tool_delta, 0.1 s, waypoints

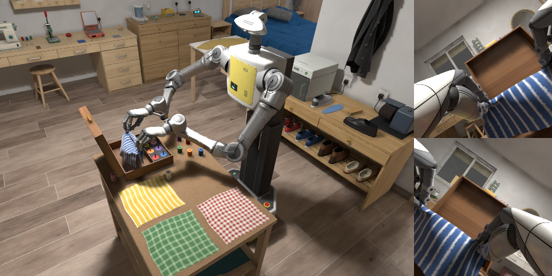R -416 870 1248, -49 77 -41, -63 -64 -43, 0, tips 18 46 133, 26 57 137, 7 56 135, -11 52 131. L -321 872 1104, -57 77 -30, 64 64 43, 0, tips 19 -52 131, 25 -63 137, 6 -59 133, -11 -54 131. Base. Camera 1054, 1 59 81, 100 -2 0

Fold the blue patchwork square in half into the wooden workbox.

R474507509493501500500t503528486i494477489m499491495r500501500 L525493512506501500500t502477488i495526489m500504498r500499500 B500501500
